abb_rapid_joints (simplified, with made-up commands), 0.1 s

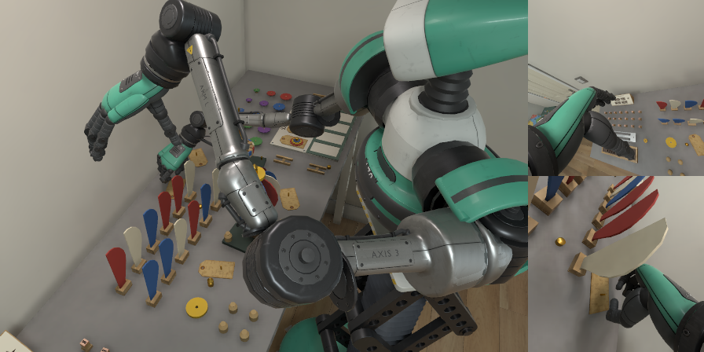R joints 22 35 3 52 67 -53 -90, 529 -489 35, 25 -24 -94, 70 71 0, 9, tips 17 29 107, 18 64 108, 6 43 74, -10 40 66, -22 39 60. L joints 98 14 -61 87 59 -107 61, 499 -15 542, 0 0 -100, -100 0 0, 96, tips 15 12 123, 21 -106 124, 4 -106 125, -13 -107 122, -28 -104 102. Torso joints 373. Base. Camera 371 558 975, -10 -73 -68, -99 12 0
T_ROB_R: MoveAbsJ [21.9,34.8,2.7,52.3,66.5,-53.0,-89.8], v10, fine, tool0;
T_ROB_R: g_MoveTo 9.0;
T_ROB_R: Set_thumb [17.4,29.5,106.6];
T_ROB_R: Set_index [17.7,63.8,108.0];
T_ROB_R: Set_middle [6.1,43.2,73.9];
T_ROB_R: Set_ring [-9.7,40.1,66.3];
T_ROB_R: Set_little [-21.6,39.3,59.9];
T_ROB_L: MoveAbsJ [98.4,13.9,-61.2,87.2,58.7,-106.8,61.1], v10, fine, tool0;
T_ROB_L: g_MoveTo 96.0;
T_ROB_L: Set_thumb [15.1,12.0,123.1];
T_ROB_L: Set_index [21.1,-105.7,124.2];
T_ROB_L: Set_middle [4.0,-106.2,125.3];
T_ROB_L: Set_ring [-12.5,-106.9,121.6];
T_ROB_L: Set_little [-28.1,-104.4,102.2];
Set_torso [372.9];
Set_base [0.0,0.0,0.0];

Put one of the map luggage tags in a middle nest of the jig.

T_ROB_R: MoveAbsJ [22.2,34.5,2.7,51.5,66.7,-52.7,-90.6], v40, fine, tool0;
T_ROB_R: g_MoveTo 1.1;
T_ROB_R: Set_thumb [17.9,32.4,104.5];
T_ROB_R: Set_index [18.7,57.7,104.8];
T_ROB_R: Set_middle [6.0,43.3,73.0];
T_ROB_R: Set_ring [-9.7,40.1,64.4];
T_ROB_R: Set_little [-20.6,39.3,58.4];
Set_base [0.0,0.1,0.0];
